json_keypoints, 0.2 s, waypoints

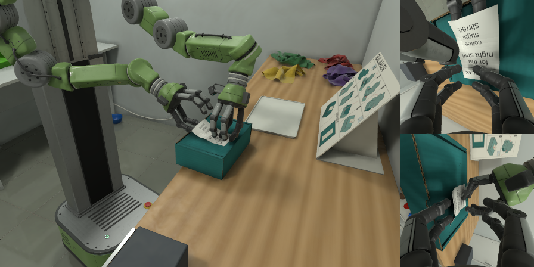R 535 54 927, 90 15 -40, 40 6 92, 59, tips 18 -38 146, 18 37 147, -18 38 147, -18 -38 147. L 621 54 898, 9 -49 -87, 6 87 -48, 19, tips 19 17 146, 18 -18 146, -18 -18 146, -18 18 147. Base. Camera 990 -545 1317, -52 68 -51, 79 61 2
{"right": {"points": [426.5, 36.0, 975.1, 519.1, 51.8, 890.7, 550.5, 56.8, 963.0], "thumb": [18.4, -37.5, 146.1], "index": [18.4, 37.4, 146.7], "middle": [-18.4, 37.7, 146.6], "ring": [-18.4, -37.9, 146.8]}, "left": {"points": [610.5, 111.9, 1002.5, 622.3, 70.6, 888.7, 620.0, 36.5, 907.6], "thumb": [18.6, 16.9, 145.9], "index": [18.4, -18.2, 146.4], "middle": [-18.4, -17.9, 146.4], "ring": [-18.4, 17.8, 146.7]}, "base": [0.0, 0.0, 0.000]}

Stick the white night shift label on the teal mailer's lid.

{"right": {"points": [421.5, 35.4, 975.1, 513.6, 50.7, 889.8, 545.7, 55.9, 962.8], "thumb": [18.4, -37.6, 146.0], "index": [18.4, 38.6, 146.8], "middle": [-18.4, 38.8, 146.8], "ring": [-18.4, -37.0, 145.9]}, "left": {"points": [609.5, 112.2, 997.9, 622.0, 76.0, 881.4, 618.8, 31.8, 905.7], "thumb": [17.6, 28.3, 149.1], "index": [18.4, -17.8, 147.2], "middle": [-18.4, -17.6, 147.2], "ring": [-18.4, 17.9, 147.0]}, "base": [0.1, 0.0, 0.000]}
